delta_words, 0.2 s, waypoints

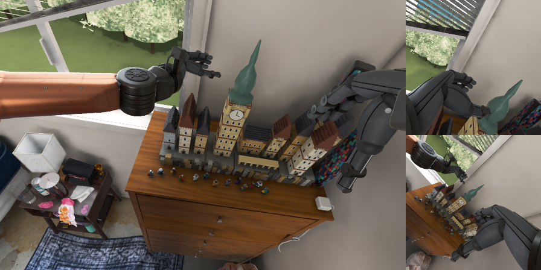R 168 158 139, 0 100 0, 9 0 100, 81, tips 13 -10 103, 18 89 104, 3 90 105, -11 90 102. L 61 271 458, 95 17 28, 28 0 -96, 56, tips 13 -5 105, 18 -73 106, 4 -74 106, -10 -74 102. Camera 701, 11 76 64, 99 -14 0

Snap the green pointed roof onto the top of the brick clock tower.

R right 0 L left 6 up 1 near 2 tipaway 0 open 1t500500500i500500500m500500500r500499500
